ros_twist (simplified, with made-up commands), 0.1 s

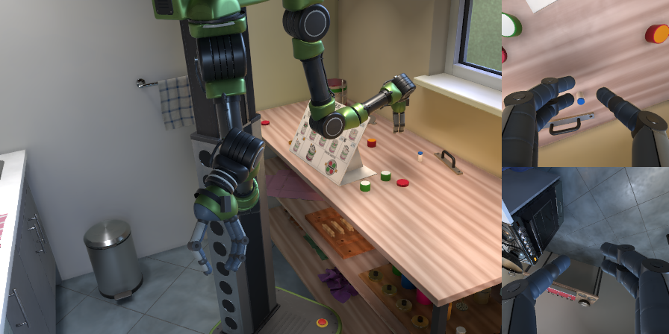R 349 -621 1180, 28 -42 -87, 36 88 -31, 36, tips 0 -27 145, 12 26 147, -12 26 147. L 243 662 949, -5 13 -99, -49 86 14, 25, tips 0 22 146, 12 -20 147, -12 -20 146. Base. Camera 867 -1156 1762, -55 70 -45, 81 57 -9

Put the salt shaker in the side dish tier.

right_twist: {linear: {x: 0.006, y: 0.000, z: -0.002}, angular: {x: 0.00, y: 0.00, z: 0.00}}
right_gripper: {position: 0.036}
right_thumb: {thumb_x: 0.000, thumb_y: 0.000, thumb_z: 0.000}
right_index: {index_x: 0.000, index_y: 0.000, index_z: 0.000}
right_middle: {middle_x: 0.000, middle_y: 0.000, middle_z: 0.000}
left_twist: {linear: {x: 0.155, y: 0.124, z: -0.112}, angular: {x: -0.21, y: -0.10, z: -0.23}}
left_gripper: {position: 0.026}
left_thumb: {thumb_x: 0.000, thumb_y: 0.000, thumb_z: 0.000}
left_index: {index_x: 0.000, index_y: 0.000, index_z: 0.000}
left_middle: {middle_x: 0.000, middle_y: 0.000, middle_z: 0.000}
cmd_vel: {linear: {x: 0.000, y: 0.000}, angular: {z: 0.00}}
